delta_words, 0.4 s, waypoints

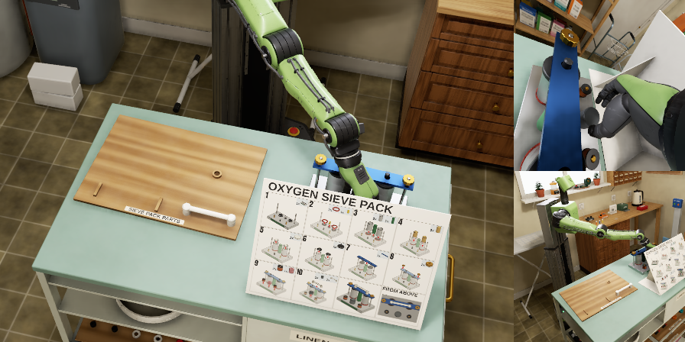R 308 1409 1039, -12 99 -5, 67 4 -74, 48, tips 15 15 124, 24 78 125, 7 78 125, -10 41 66. Base. Camera 1500, 3 78 63, 100 -4 0

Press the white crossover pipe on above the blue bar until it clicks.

R up 1 tipaway 0 open 1t500500500i500500500m500500500r500500499 B500500500
